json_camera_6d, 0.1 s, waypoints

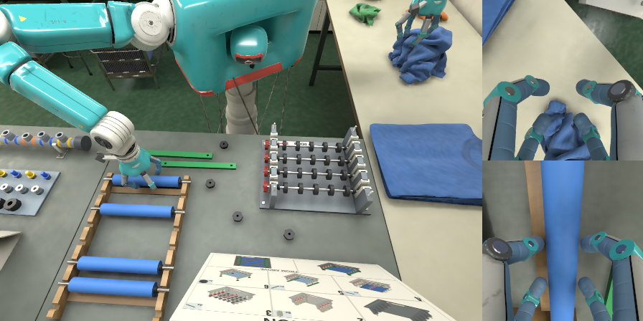R -283 55 724, 3 57 82, 74 -56 36, 54, tips 0 -34 123, 33 0 123, 0 34 123, -34 0 123. L 521 -380 743, 3 57 82, -99 -6 8, 42, tips 0 27 123, 27 0 123, 0 -28 123, -27 0 123. Base. Camera 1417, -3 -56 -83
{"right": {"position": [-0.283, 0.055, 0.724], "rotation": [-0.666, -0.599, 0.444, 0.745, -0.562, 0.359], "gripper": 0.054, "thumb": [0.000, -0.034, 0.123], "index": [0.033, 0.000, 0.123], "middle": [0.000, 0.034, 0.123], "ring": [-0.034, 0.000, 0.123]}, "left": {"position": [0.521, -0.380, 0.743], "rotation": [-0.095, 0.820, -0.565, -0.995, -0.059, 0.082], "gripper": 0.042, "thumb": [0.000, 0.027, 0.123], "index": [0.027, 0.000, 0.123], "middle": [0.000, -0.028, 0.123], "ring": [-0.027, 0.000, 0.123]}, "base": [0.000, 0.000, 0.000]}

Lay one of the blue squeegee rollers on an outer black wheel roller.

{"right": {"position": [-0.284, 0.055, 0.723], "rotation": [-0.656, -0.611, 0.443, 0.754, -0.553, 0.355], "gripper": 0.046, "thumb": [0.000, -0.028, 0.123], "index": [0.027, 0.000, 0.123], "middle": [0.000, 0.029, 0.123], "ring": [-0.029, 0.000, 0.123]}, "left": {"position": [0.521, -0.379, 0.743], "rotation": [-0.100, 0.819, -0.565, -0.994, -0.062, 0.086], "gripper": 0.042, "thumb": [0.000, 0.027, 0.123], "index": [0.027, 0.000, 0.123], "middle": [0.000, -0.027, 0.122], "ring": [-0.027, 0.000, 0.123]}, "base": [0.000, 0.000, 0.000]}
